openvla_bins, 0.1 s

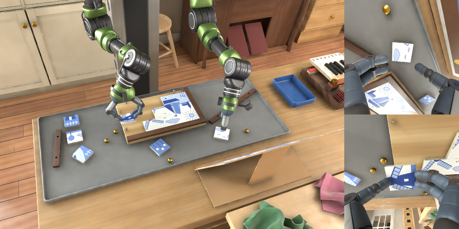R -176 14 1150, 6 83 56, 93 -26 28, 45, tips 0 -30 129, 12 32 131, -12 32 131. L 205 37 1166, -4 67 74, -26 71 -66, 50, tips 0 34 131, 12 -33 132, -12 -33 132. Base. Camera 1704, 4 -68 -73

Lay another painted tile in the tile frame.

135 124 135 135 96 105 61 128 128 128 128 128 128 128 128 128 128 128 128 128 128 128 101 128 128 128 128 128 128 128 128 128 128 128 128
